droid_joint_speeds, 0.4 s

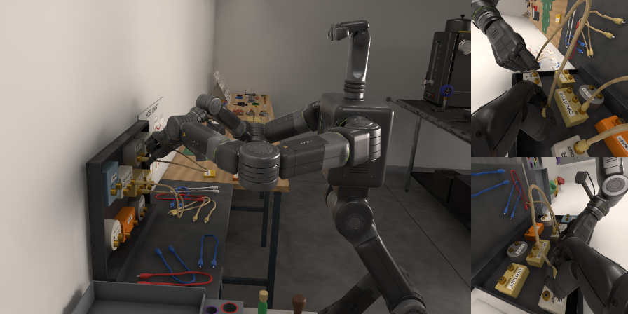R joints 59 23 -41 96 55 -68 -57, 587 -49 1096, 72 0 -69, 0 100 -1, 0, tips 17 37 105, 19 55 108, 7 45 63, -10 43 56, -22 42 51. L joints 84 35 -79 85 81 -41 -56, 628 75 1088, 72 -1 -70, 1 100 0, 0, tips 19 -40 103, 19 -55 105, 6 -45 63, -11 -43 56, -22 -42 51. Torso joints 351. Base. Camera 327 1339 1513, 2 -96 -29, -100 -3 4

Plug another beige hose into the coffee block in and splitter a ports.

[0.00, 0.00, 0.00, 0.02, 0.00, -0.01, 0.01, 1.00, 0.000, 0.000, 0.000, 0.000, 0.000, 0.000, 0.000, 0.000, 0.000, 0.000, 0.000, 0.000, 0.000, 0.000, 0.000, 0.06, 0.07, -0.09, 0.19, -0.09, 0.03, 0.20, 1.00, 0.000, 0.000, 0.000, 0.000, 0.000, 0.000, 0.000, 0.000, 0.000, 0.000, 0.000, 0.000, 0.000, 0.000, 0.000, -0.003, 0.001, 0.000, -0.001]
